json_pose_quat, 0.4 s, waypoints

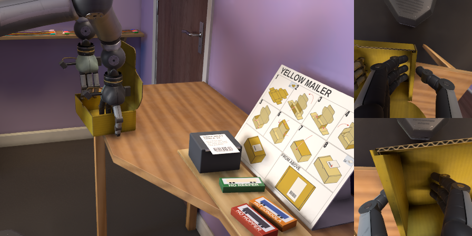R 481 -104 839, 0 3 -100, -12 99 3, 73, tips 0 -47 145, 23 46 147, 0 44 147, -23 46 147. L 421 87 892, 0 3 -100, -14 99 3, 15, tips 0 15 142, 23 -19 147, 0 -18 147, -23 -18 146. Base. Camera 259 -1339 1386, 31 87 -38, 95 -32 5
{"right": {"position": [0.481, -0.104, 0.839], "rotation": [0.000, 0.060, -0.998, -0.017], "gripper": 0.073, "thumb": [0.000, -0.047, 0.145], "index": [0.023, 0.046, 0.147], "middle": [0.000, 0.044, 0.147], "ring": [-0.023, 0.046, 0.147]}, "left": {"position": [0.421, 0.087, 0.892], "rotation": [0.001, 0.070, -0.997, -0.016], "gripper": 0.015, "thumb": [0.000, 0.015, 0.142], "index": [0.023, -0.019, 0.147], "middle": [0.000, -0.018, 0.147], "ring": [-0.023, -0.018, 0.146]}, "base": [0.000, 0.000, 0.000]}

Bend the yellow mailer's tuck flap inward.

{"right": {"position": [0.480, -0.106, 0.830], "rotation": [0.002, 0.058, -0.998, 0.000], "gripper": 0.075, "index": [0.023, 0.048, 0.148], "middle": [0.000, 0.045, 0.148], "ring": [-0.023, 0.044, 0.147]}, "left": {"position": [0.431, 0.105, 0.959], "rotation": [0.085, 0.157, -0.981, 0.075], "gripper": 0.040, "thumb": [0.000, 0.030, 0.144], "index": [0.023, -0.028, 0.146], "middle": [0.000, -0.028, 0.147], "ring": [-0.023, -0.028, 0.146]}, "base": [0.000, 0.000, 0.001]}
